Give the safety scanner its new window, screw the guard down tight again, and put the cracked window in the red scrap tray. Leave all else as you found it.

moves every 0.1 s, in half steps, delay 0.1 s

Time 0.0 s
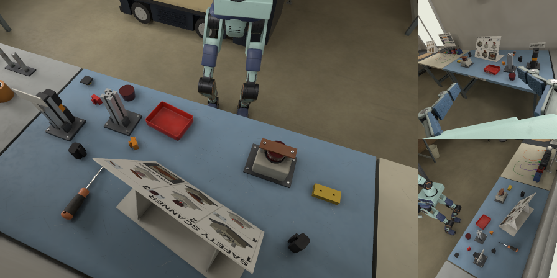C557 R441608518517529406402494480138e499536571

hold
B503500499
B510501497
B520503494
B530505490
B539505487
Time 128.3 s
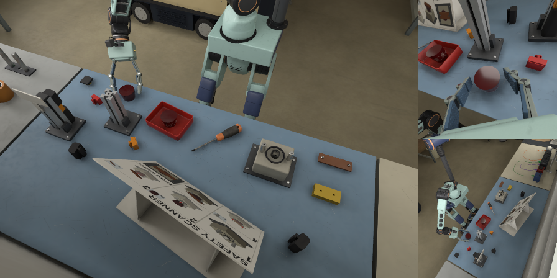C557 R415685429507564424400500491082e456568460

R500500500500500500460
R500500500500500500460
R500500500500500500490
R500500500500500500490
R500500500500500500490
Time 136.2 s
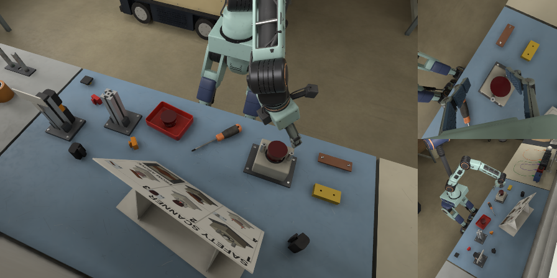C557 R555652357535592518545500411093e529549424

R520490512488440517500
R521490511490440513505
R522492508490438510500
R523494507491440505500
R525496506494438502500
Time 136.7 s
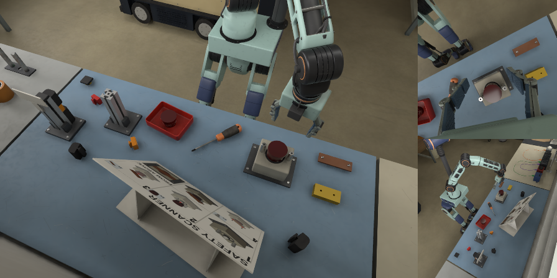C557 R560649360512597521587500450098e536548426

R527498505497438502505
R528500503498438501500
R530500502500436500503
R528502501500438500500
R528500501500438500500
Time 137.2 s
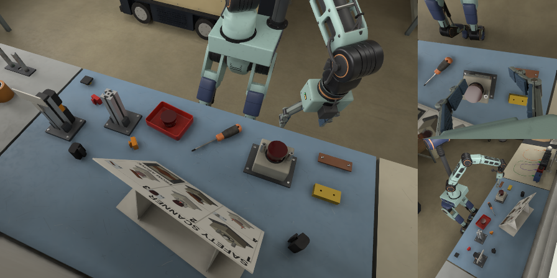C557 R567649361498598521600500508106e541550424

R530500502500438500500
R528500501500438500505
R527500502501438502500
R527500502500438500503
R530500502500438500500
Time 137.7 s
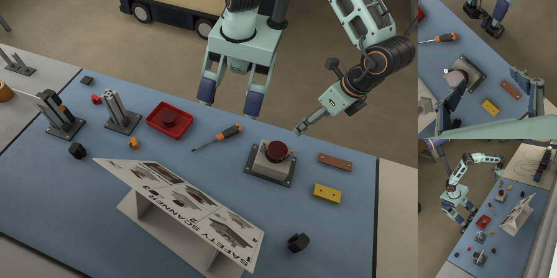C557 R575649361486598517578500563113e545552423

R528502501498438501500
R530504499500438503500
R530506499502438503505
R528512496502438506500
R528518493500438510503
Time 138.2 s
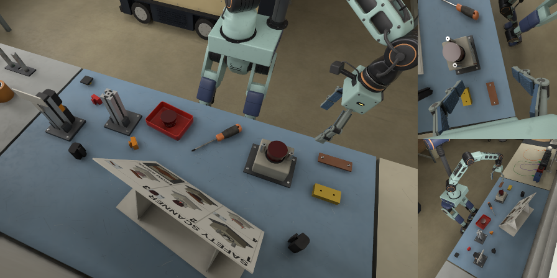C557 R583650361477597507529500596119e549553423

R531522491501438514500
R531528488501440517500
R530534487498442520500
R530540487492442522505
R530544484489442524500
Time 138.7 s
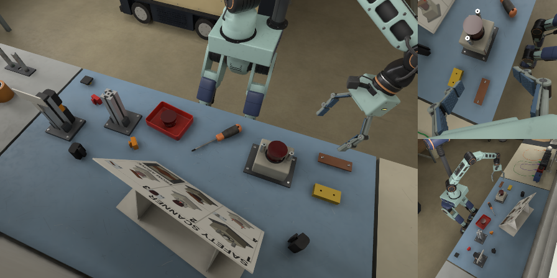C557 R591658358463592490472500596124e557558421

R528546481487444526500
R528550478484444525500
R530552479480446523504
R530552479476446521500
R530548479475448517500
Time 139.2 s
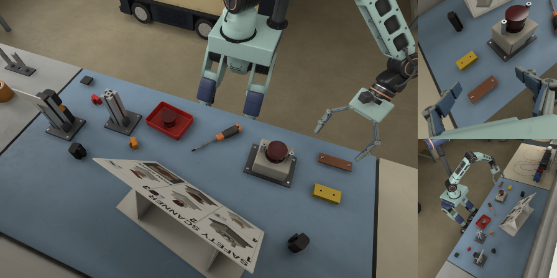C557 R599671353457578455427499569131e570563423

R526544482477452513500
R520536487482462509503
R515526490487472506500
R509514495491484502500
R502506499
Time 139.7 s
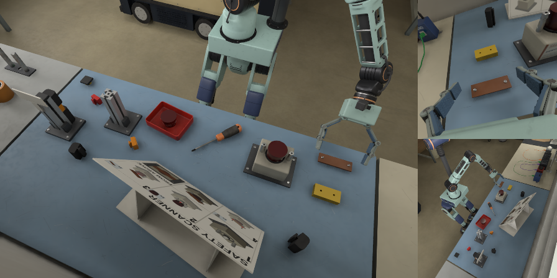C557 R605681349470565430408499538134e579567427

hold
R500500500500500500500
R500500500
R500510500
R498526501
R500536500500498500500
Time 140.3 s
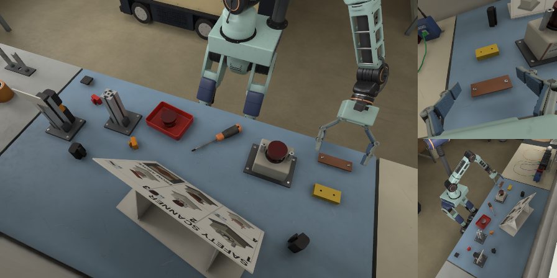C557 R605683349471564429407500538134e580567427

R500536500
R500528500
R500512500
hold
hold
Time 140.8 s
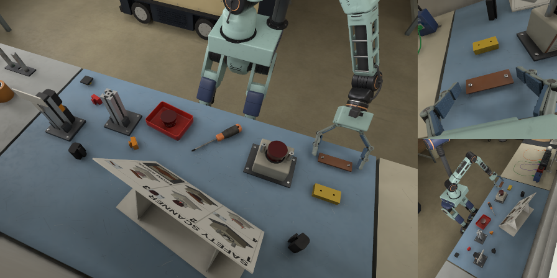C557 R605689349472564428407500537134e582572426

hold
R500500500500500500460
R500500500500500500460
R500500500500500500460
R500500500500500500460
R500500500500500500460
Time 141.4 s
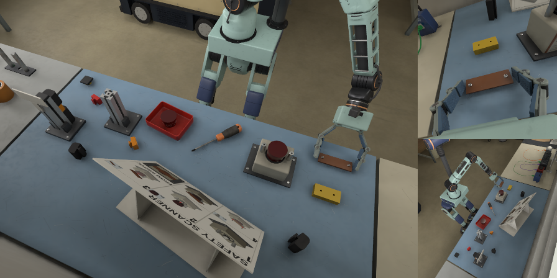C557 R605689349472564428407500537111e582572426

R500500500500500500490
R500500500500500500490
R500500500500500500490
R499488498
R497468500
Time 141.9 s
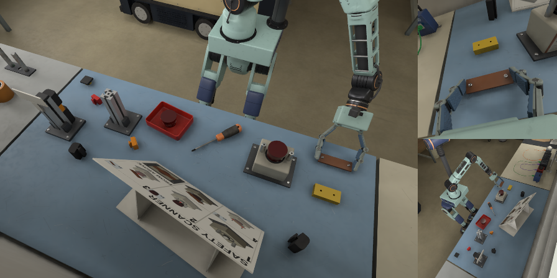C557 R605689349472564429407500537109e582572426

R490446500
R476430499
R456424499
R435420498
R422422498
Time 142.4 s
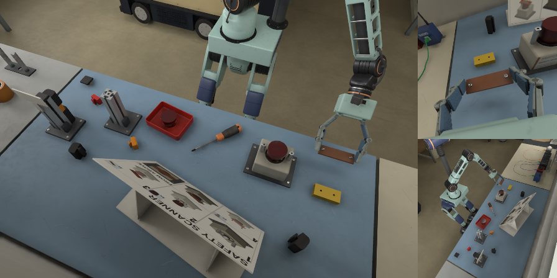C557 R598672349472564428407500536109e574560430

R419426497501502502500
R414432497
R406442497
R399460498
R392478498500502500500
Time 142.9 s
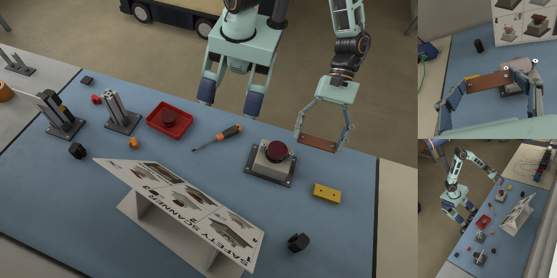C557 R574654348472564429407500537109e557544440

R398492496
R406502497
R430514499
R462528500
R489528499
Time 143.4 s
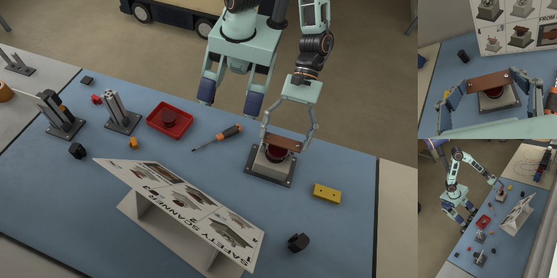C557 R550655348472564429407500537109e546538444

R499516498
hold
R501498502
hold
hold
R500508500
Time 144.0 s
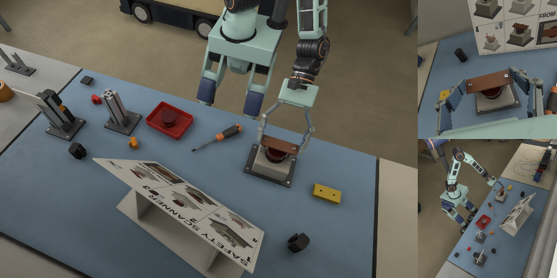C557 R550658348471564429407500537109e547540441

R500518500
R500518500
R500516500
R500512500
R500512500
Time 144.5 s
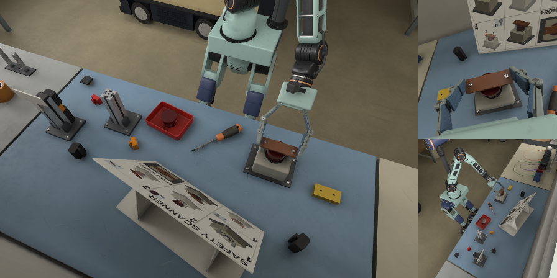C557 R550661348471564429407500537109e548542439

hold
R500502500
hold
hold
R500502500500500500523
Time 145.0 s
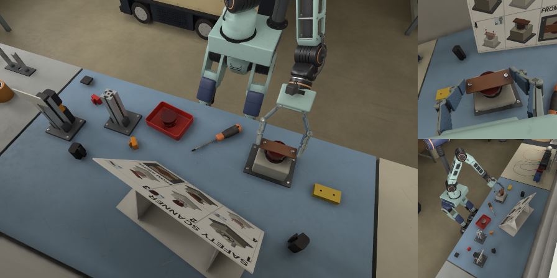C557 R550663347471564429407500537109e549542438

hold
hold
R500500500
hold
hold
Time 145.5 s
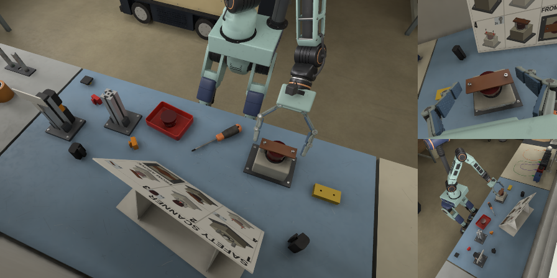C557 R550663348471564429407500537132e549542437

R498490501
R498472504
R489464519498506501491
R476468544495514504500
R465478568492522503479
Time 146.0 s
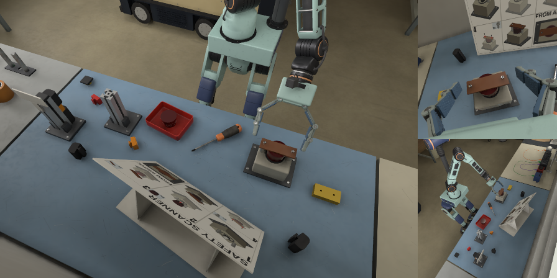C557 R548657351469563429408500540130e547540442

R456490583492526503500
R451502584492530506484
R449510581491532507500e527506502
R449522571492534509479e536516484
R449530558492534509500
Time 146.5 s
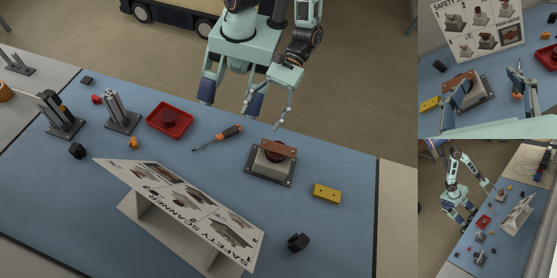C557 R536656372449556435421500562096e549537448

R449542542492534509479
R451552526492534509500
R454556513493532511481
R459558507495530509500
R465550504496526508489
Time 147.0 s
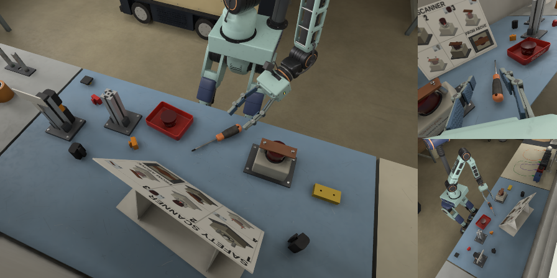C557 R523669381426546450444500583060e561549434

R476536501497518505500
R486522501498510501500
R494508499500504500500
hold
hold
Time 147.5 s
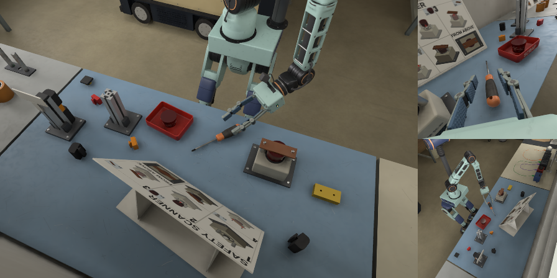C557 R518676381419542459455500589055e566560424

hold
hold
R508514504
R513528507500498500500
R511538504
R504542502
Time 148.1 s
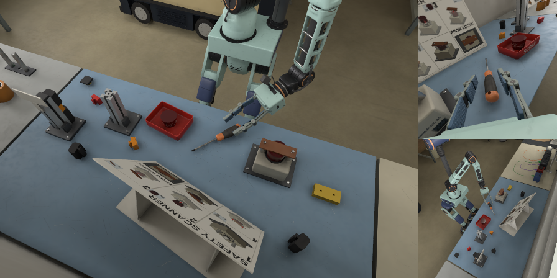C557 R520680382420542458454500589055e568562423

R501540502
R500532500
R500518500
hold
hold
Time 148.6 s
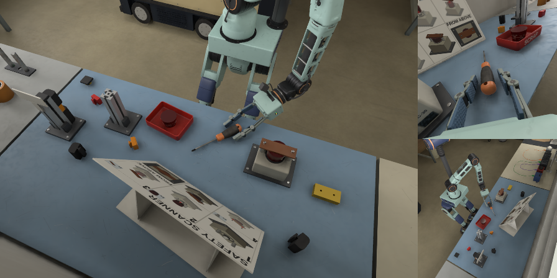C557 R520688382419542458454500589055e572571418

hold
R500500500500500500460
R500500500500500500460
R500500500500500500460
R500500500500500500460
R500500500500500500467
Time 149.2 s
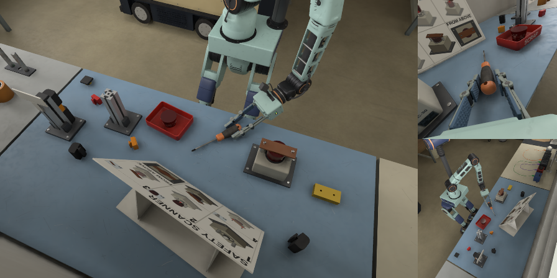C557 R520688382420542458454500589033e572571418

hold
R500488500
R500468500
R504446499502500496500
R512432496503500495500
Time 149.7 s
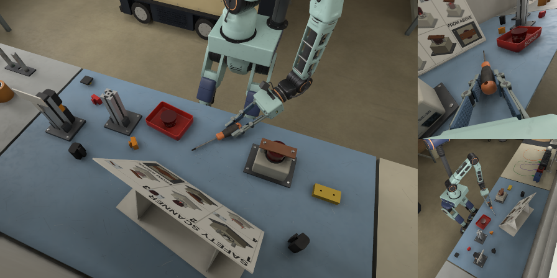C557 R520685382420542458453500588032e571568420

R523420490507500489500
R538410480511498479500
R547398473515498470500
R551392468518496468500
R552390462520496464500
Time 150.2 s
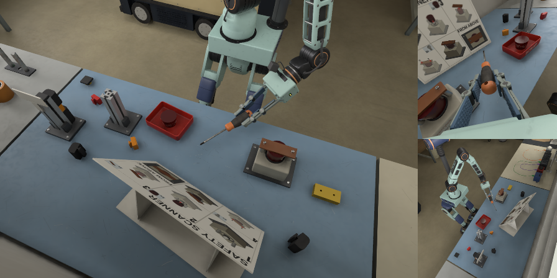C557 R528662378429559461452500588032e553543438

R551388458523496461500
R545390454525496457500
R539392452528496455500
R529398452530496451500
R517408451532494447500
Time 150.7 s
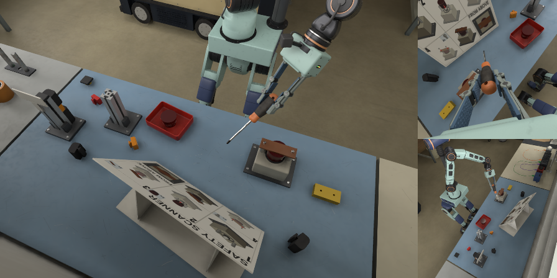C557 R541632367459588477449499586032e536533455

R504428453532494447500
R493446455534494446500
R483466460533496448500
R480482465531496452500
R482494471526496462500
